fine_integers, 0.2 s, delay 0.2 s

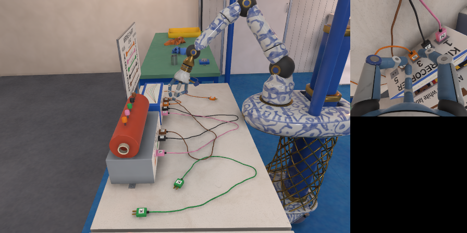R 577 -70 935, 41 19 -89, 81 37 45, 29, tips 0 -11 134, 28 16 147, -21 12 147. Base. Camera 540 1116 1500, 3 -86 -50, -100 -1 -4
57680,-6959,93536,15259,23864,5673,2866,0,-1082,13350,2779,1559,14692,-2135,1161,14669,0,0,0

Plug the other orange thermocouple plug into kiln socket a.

55182,-8402,93870,11730,26308,6212,2788,0,-1075,13368,2789,1539,14687,-2011,1151,14667,-7,3,0
